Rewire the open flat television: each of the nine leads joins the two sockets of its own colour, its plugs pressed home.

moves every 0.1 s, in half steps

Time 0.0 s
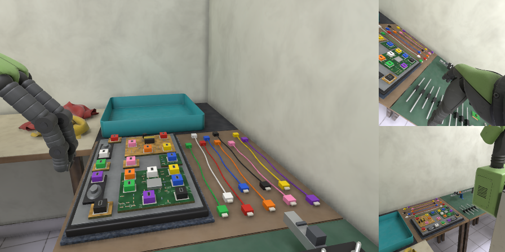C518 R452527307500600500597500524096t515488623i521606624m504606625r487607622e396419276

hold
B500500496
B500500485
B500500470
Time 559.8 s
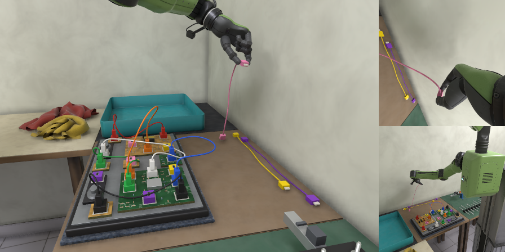C518 R536514432517570430594510533006t514532624i515563625m507545562r490543555e466469395

hold
R477510494500506498500
R451524487503512494500
R425538479510518490500
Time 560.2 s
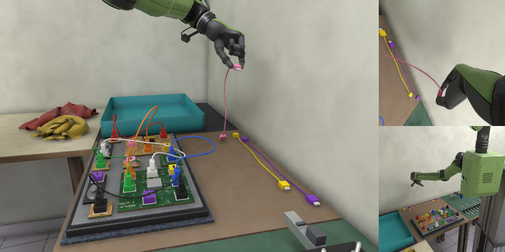C518 R529517430515571431596506528006t514532624i515563625m507545562r490543555e465471392

R407542474517522485500
R400546470525526482500t501509498i501490497
R400544468532530479500t501511497i502488496
R402544469538532480500t501513496i502486496
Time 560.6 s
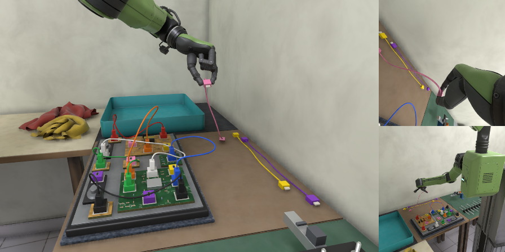C518 R510526425514580441599491511006t514532624i515563625m507545562r490543555e461476379

R406542471544534481500t502515495i503485495
R409542472546538484500t502517495i503484495
R412540470547540486500t502518494i503482494
R415538473545544488500
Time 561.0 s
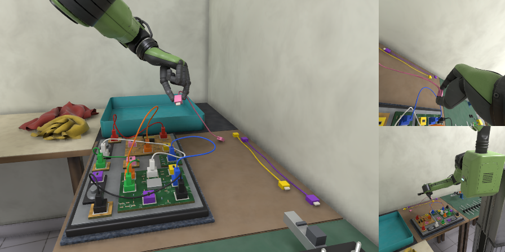C518 R488536418513595471595479475005t514533624i516562625m507545562r490543555e455480367

R421536474544546490500t502516495i502483494
R423538476542550491500t502514496i502485495
R423538476540552493500t502508497i501491497
R421538476536552494500t501508498
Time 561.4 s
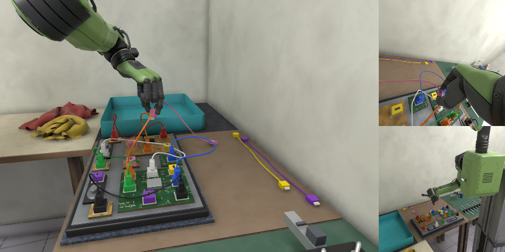C518 R472544414514599496577487437006t515532624i515562625m507545562r490543555e446485360

R419540476533554496500
R417544475531556497500
R419548478527558499500
R432552482516554499500
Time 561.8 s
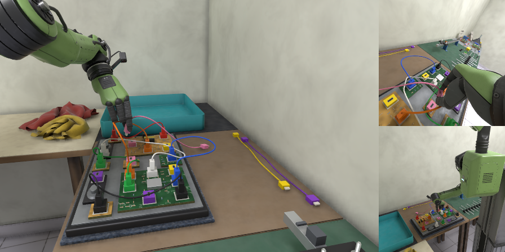C518 R457553409517598510549501413007t514532624i515562625m507545562r490543555e432492355

R448556487508546499500
R470550495500532500500
R488540500496520501500
R496526501496512501500
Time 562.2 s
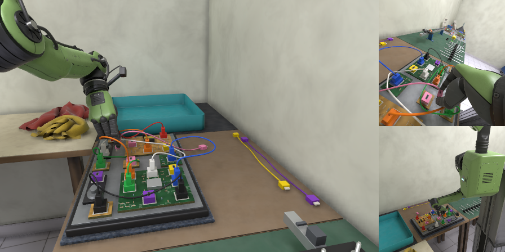C518 R450563407520598507525502403007t514532624i515562625m507545562r490543555e424498360

R498514502
R498504500500502500500
R498502500
hold
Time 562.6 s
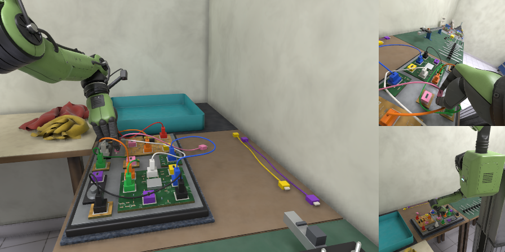C518 R449565407520598506522501402007t514532624i515562625m507545562r490543555e423499361

hold
hold
hold
R522506504496500497500
R543514508495500495500
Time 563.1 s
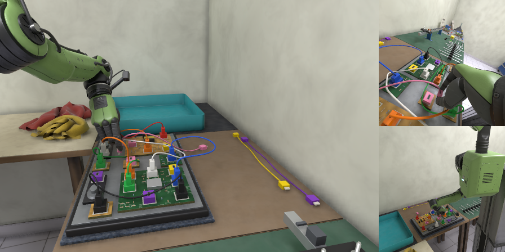C518 R451566408520598505522500402007t514532624i515562625m507545562r490543555e424499362

R545516510497500495500
R533516506
R518514503
R508510501
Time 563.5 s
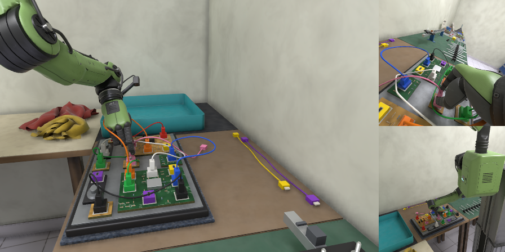C518 R459570409522597503522498402007t514532624i515562625m507545562r490543555e426499366

R502506500
R500504500
R500504498
R498504498
